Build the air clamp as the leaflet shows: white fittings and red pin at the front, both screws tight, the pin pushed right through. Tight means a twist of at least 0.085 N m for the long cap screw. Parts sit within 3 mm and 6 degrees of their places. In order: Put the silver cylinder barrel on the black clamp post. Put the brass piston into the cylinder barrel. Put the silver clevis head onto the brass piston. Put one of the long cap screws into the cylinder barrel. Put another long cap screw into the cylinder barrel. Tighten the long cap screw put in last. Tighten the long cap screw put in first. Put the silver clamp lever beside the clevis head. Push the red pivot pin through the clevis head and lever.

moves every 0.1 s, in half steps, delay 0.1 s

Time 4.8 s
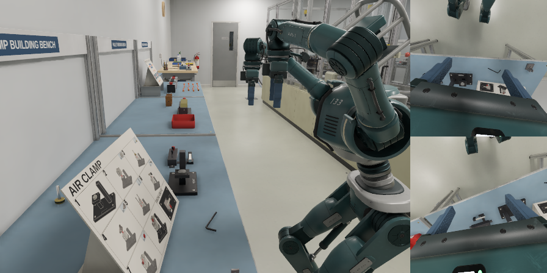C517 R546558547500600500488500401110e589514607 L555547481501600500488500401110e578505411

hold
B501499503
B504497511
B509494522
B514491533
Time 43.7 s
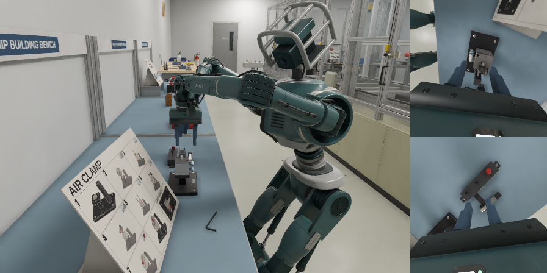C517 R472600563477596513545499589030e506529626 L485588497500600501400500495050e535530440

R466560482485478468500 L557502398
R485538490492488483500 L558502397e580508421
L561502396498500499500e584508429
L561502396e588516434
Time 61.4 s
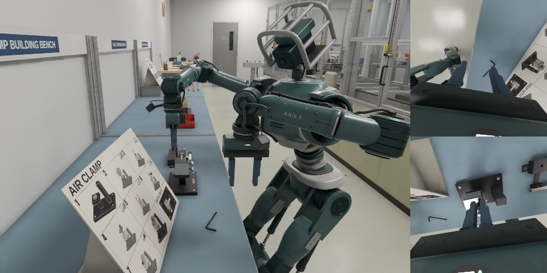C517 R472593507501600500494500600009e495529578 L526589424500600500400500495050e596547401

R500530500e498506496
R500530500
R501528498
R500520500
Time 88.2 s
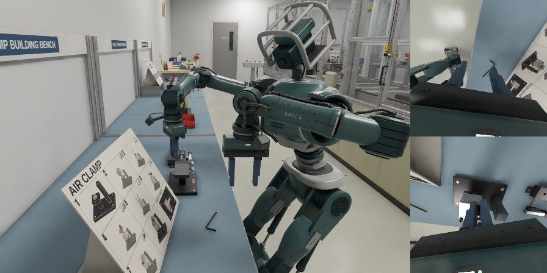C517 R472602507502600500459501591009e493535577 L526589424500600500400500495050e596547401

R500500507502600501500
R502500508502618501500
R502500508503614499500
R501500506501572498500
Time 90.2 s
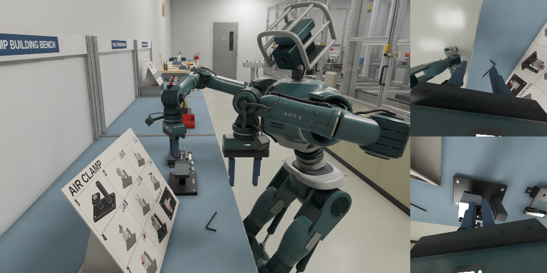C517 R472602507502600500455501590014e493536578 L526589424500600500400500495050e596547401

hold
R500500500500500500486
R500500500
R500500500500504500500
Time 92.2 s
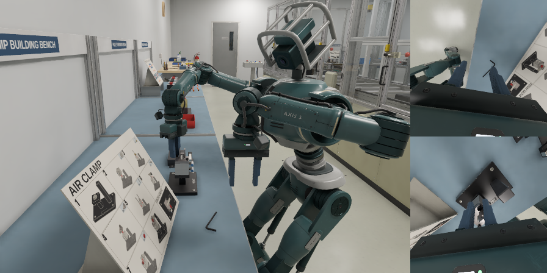C517 R472602509502600500547499588019e495531578 L526589424500600500400500495050e596547401

R499500494497400501500
R500500493497384501500
R500500493499388502500
R502500494500426500500e499506494
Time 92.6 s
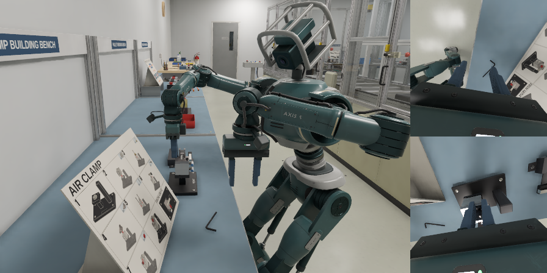C517 R472602507502600500486500599014e493534578 L526589424500600500400500495050e596547401

hold
hold
hold
R499500502500502500486
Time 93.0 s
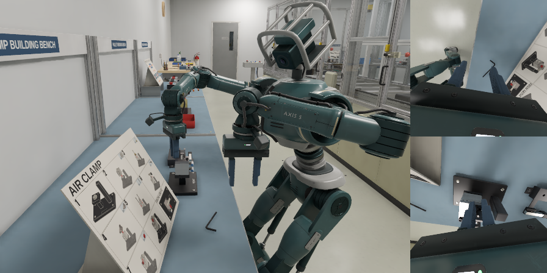C517 R472602507502600500455500589014e493535577 L526589424500600500400500495050e596547401

R499500502500504500500
R499500502500512500500
R498500503500528500500
R498500506500564500500
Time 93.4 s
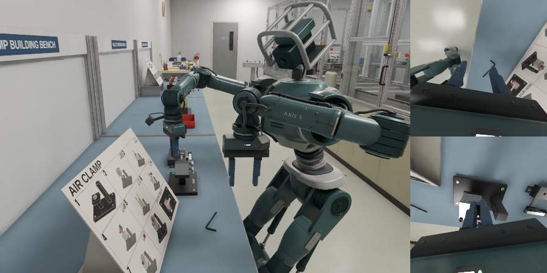C517 R472602507502600500459501591009e493535577 L526589424500600500400500495050e596547401

R497500508502600501500
R499500509503618499500
R502500508503612499500
R501500506503572499500
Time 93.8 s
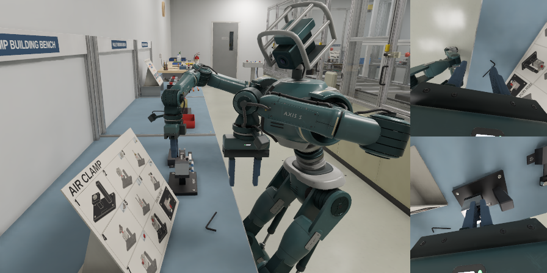C517 R472602508502600500521500598009e494532578 L526589424500600500400500495050e596547401

R501500503502528501500
hold
hold
R500500500500498500510
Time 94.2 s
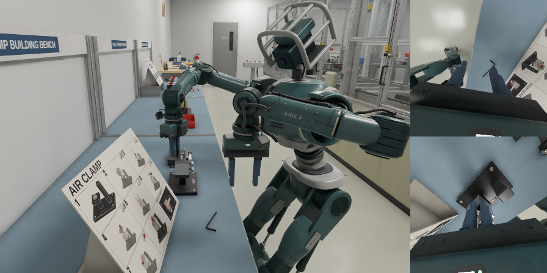C517 R472602509501600500551499586009e495531578 L526589424500600500400500495050e596547401

R500500500500496500505
R498500499500488500500
R499500497500472500500
R499500494500436500500e499506497
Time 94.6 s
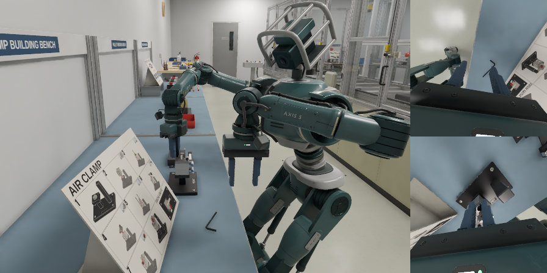C517 R472602509501600500547499588014e494531578 L526589424500600500400500495050e596547401

R500500493498400499500
R501500491498382499500
R500500493497388501500
R501500496499428502500
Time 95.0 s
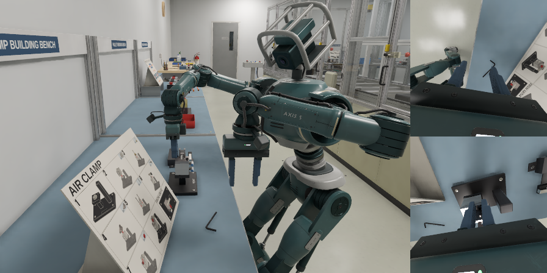C517 R472602507502600500486500599014e494534578 L526589424500600500400500495050e596547401

R500500500500472500500
R500500500
hold
R500500500500500500486
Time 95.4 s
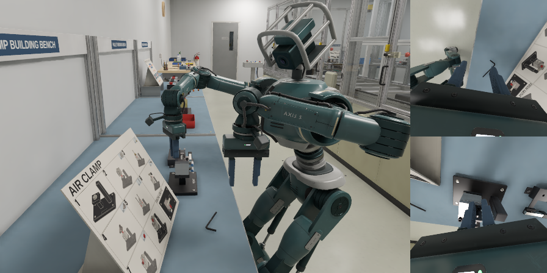C517 R472602507502600500455500589014e493536578 L526589424500600500400500495050e596547401

hold
R500500500500504500500
R499500502500514500500
R501500503500528500500
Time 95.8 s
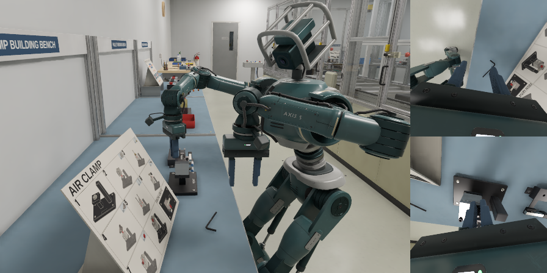C517 R472602506502600500456501590009e493536577 L526589424500600500400500495050e596547401

R499500504502564501500
R500500507502600501500e506480502
R502500508503618499500
R502500508503612499500
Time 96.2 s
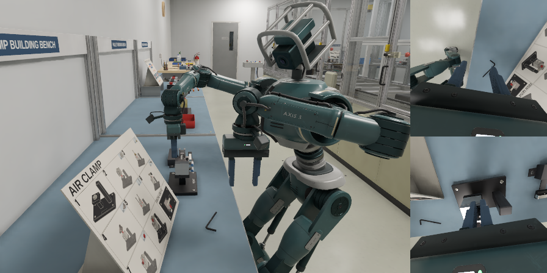C517 R472602507501600500499500600009e494533578 L526589424500600500400500495050e596547401

R502500504503572499500
R502500501500528500500
R500500500
R500500500500500500500
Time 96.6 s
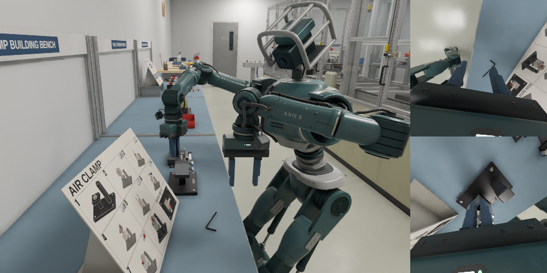C517 R472602509501600500551499586009e495531578 L526589424500600500400500495050e596547401

R500500500500500500510
R500500500500498500505
R500500500500496500500
R498500499500488500500
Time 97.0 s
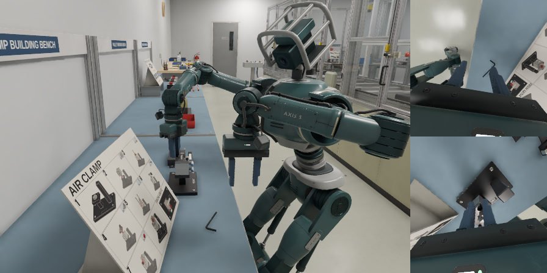C517 R472602509501600500551499586018e495531578 L526589424500600500400500495050e596547401

R499500497500472500500
R499500494500434500500
R499500494500400500500
R500500493497382501500e495514497
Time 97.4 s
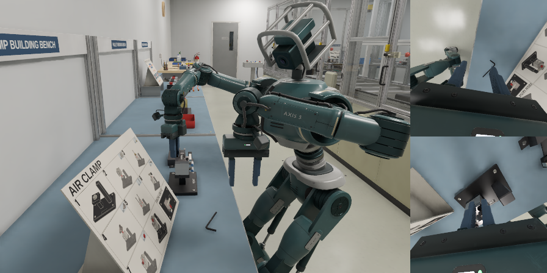C517 R472602508501600500528499596014e494532578 L526589424500600500400500495050e596547401

R500500493497388501500
R501500496498428499500
R499500497500472500500
hold
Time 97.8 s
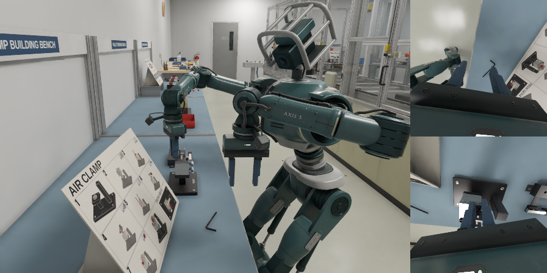C517 R472602507502600500457501590014e493535578 L526589424500600500400500495050e596547401

hold
R502500501500502500486
R502500501500504500500
R499500502500514500500
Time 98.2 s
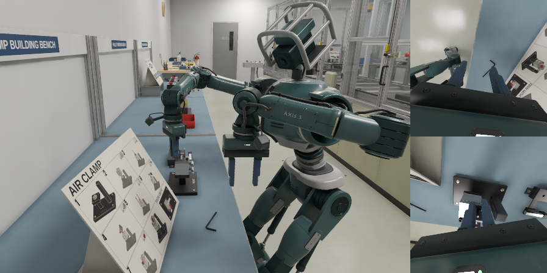C517 R472602507501600500455501589010e493535577 L526589424500600500400500495050e596547401

R501500503500528500500
R499500504500564500500
R500500507501600498500
R502500508503618499500
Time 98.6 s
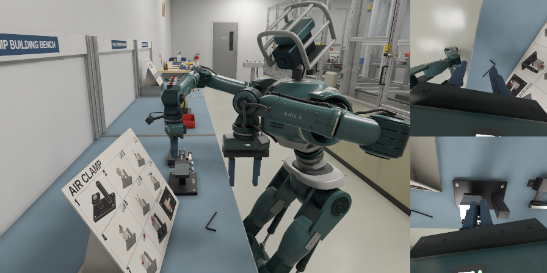C517 R472602507501600500478501598009e493534578 L526589424500600500400500495050e596547401

R502500508503612499500
R502500504503572499500
hold
R500500500500504500500
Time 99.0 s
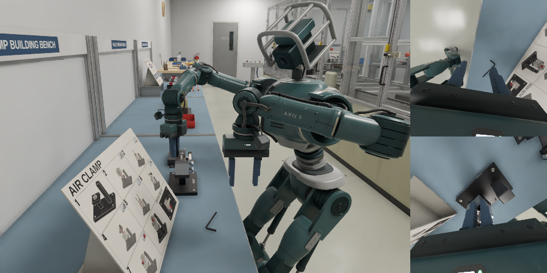C517 R472602509501600500549499587009e494531578 L526589424500600500400500495050e596547401

hold
hold
R500500500500500500510
R500500500500498500505
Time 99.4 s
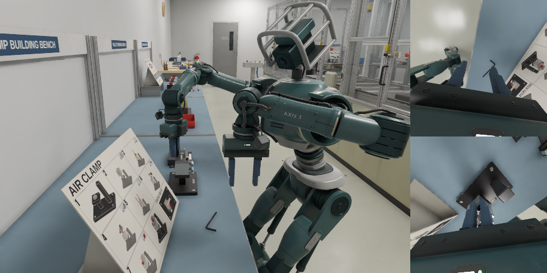C517 R472602509501600500550499586010e495531578 L526589424500600500400500495050e596547401

R500500500500488500500
R499500497500472500500
R499500494498434499500
R498500492498400499500e497512498
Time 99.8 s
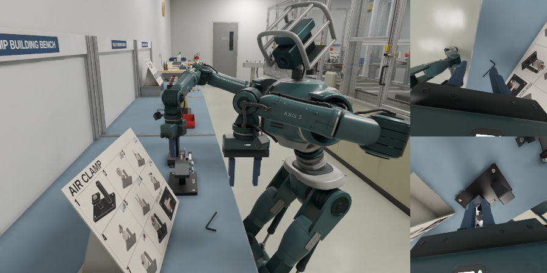C517 R472602508501600500537499593014e494532578 L526589424500600500400500495050e596547401

R498500492497382501500
R500500493497386501500
R501500496499428502500
R501500498500472500500
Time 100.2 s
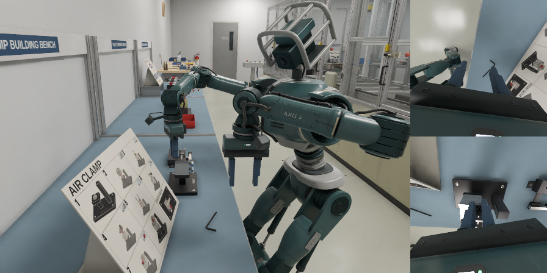C517 R472602507502600500460501592014e493535578 L526589424500600500400500495050e596547401

hold
hold
R500500500500502500486
R500500500500504500500
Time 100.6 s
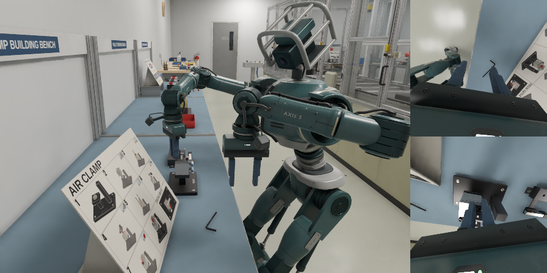C517 R472602507502600500455501589014e493536578 L526589424500600500400500495050e596547401

R499500502500512500500
R498500503500528500500
R498500506502566501500
R497500508502600501500
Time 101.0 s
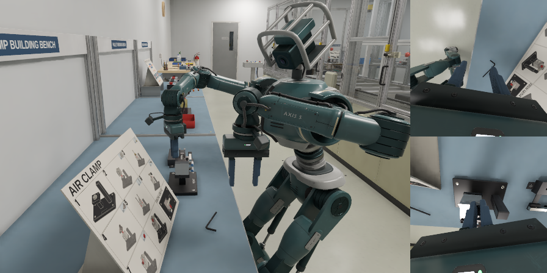C517 R472602507502600500470501595009e493535578 L526589424500600500400500495050e596547401

R500500507503618499500
R502500508503612499500e509474497
R501500506502572501500
R501500503502528501500
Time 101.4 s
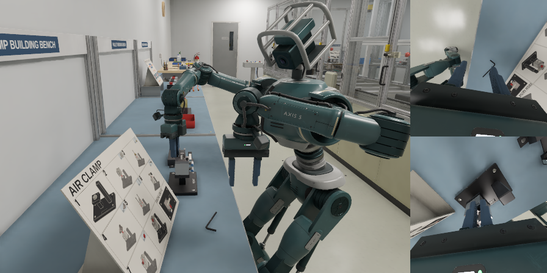C517 R472602508502600500546500589009e494531578 L526589424500600500400500495050e596547401

hold
hold
R500500500500498500510
R500500500500496500505
R498500499500488500500
